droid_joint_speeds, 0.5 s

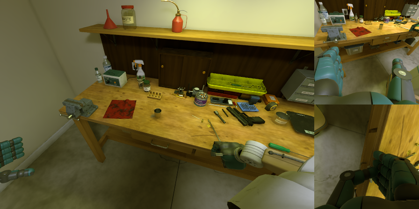R joints -42 57 121 24 -53 58, 243 -530 11, 37 -23 -90, 77 -47 43, 0, tips 0 18 159, 43 30 185, 14 30 185, -14 30 185, -43 30 185. L joints 30 41 46 104 -85 0, 609 353 149, 34 -85 -41, -91 -40 8, 156, tips 0 97 180, 43 -93 183, 14 -93 183, -14 -93 183, -43 -93 183. Torso joints 687. Camera 91 -39 695, 68 -36 -65, -46 -89 0

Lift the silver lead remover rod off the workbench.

[0.09, -0.30, 0.14, -0.21, -0.35, 0.09, 1.00, 0.000, 0.000, 0.000, 0.000, 0.015, -0.005, 0.000, 0.015, -0.005, 0.000, 0.015, -0.005, 0.000, 0.015, -0.005, 0.00, 0.00, 0.00, 0.00, 0.00, 0.00, 0.00, 0.000, 0.000, 0.000, 0.000, 0.000, 0.000, 0.000, 0.000, 0.000, 0.000, 0.000, 0.000, 0.000, 0.000, 0.000, 0.000]
